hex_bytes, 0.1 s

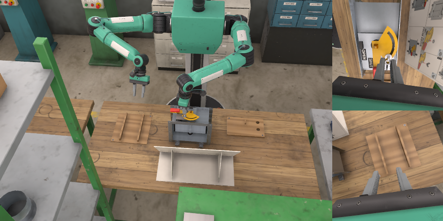R -215 1384 1370, -13 88 -46, -96 0 26, 40. L 54 1323 1179, 0 100 0, -29 0 -96, 13. Base. Camera 1579, -3 75 67, 100 4 0

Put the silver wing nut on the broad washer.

800800800800800800A207ED80880C800800800FF5800800800
